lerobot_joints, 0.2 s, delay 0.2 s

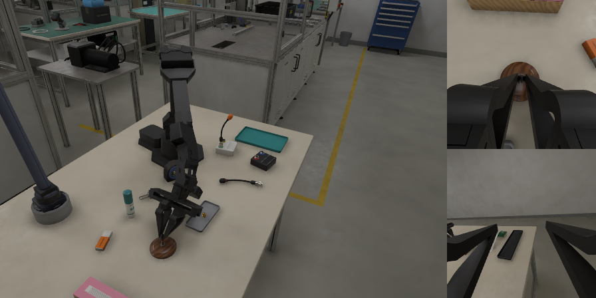R joints -77 -27 143 78 101 68, 281 -555 271, 88 47 -9, 46 -88 -10, 66. L joints 40 13 117 50 31 99, 347 123 47, 8 -58 -81, -99 -15 1, 11. Camera 771 -227 667, -48 69 -54, 80 60 5
{"right_j1.pos": -76.8, "right_j2.pos": -26.9, "right_j3.pos": 143.1, "right_j4.pos": 78.3, "right_j5.pos": 101.0, "right_j6.pos": 67.9, "right_grip.pos": 100, "left_j1.pos": 40.1, "left_j2.pos": 13.1, "left_j3.pos": 117.4, "left_j4.pos": 50.0, "left_j5.pos": 30.9, "left_j6.pos": 98.9, "left_grip.pos": 16}

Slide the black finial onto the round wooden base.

{"right_j1.pos": -76.8, "right_j2.pos": -26.9, "right_j3.pos": 143.1, "right_j4.pos": 78.3, "right_j5.pos": 101.0, "right_j6.pos": 67.9, "right_grip.pos": 100, "left_j1.pos": 40.2, "left_j2.pos": 13.7, "left_j3.pos": 117.3, "left_j4.pos": 50.6, "left_j5.pos": 30.5, "left_j6.pos": 98.1, "left_grip.pos": 9}
